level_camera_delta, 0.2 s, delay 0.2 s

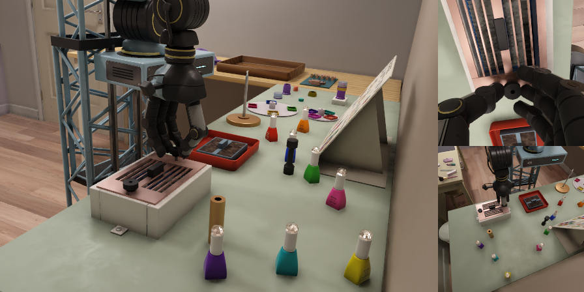R -72 305 773, -1 100 0, -80 -1 60, 21, tips 0 -21 175, 30 16 177, 0 24 178, -30 16 177. Camera 407, 2 36 93, 100 -6 0

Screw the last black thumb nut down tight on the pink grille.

R500508500500512500485t500504498i500499500m500492498r500500500
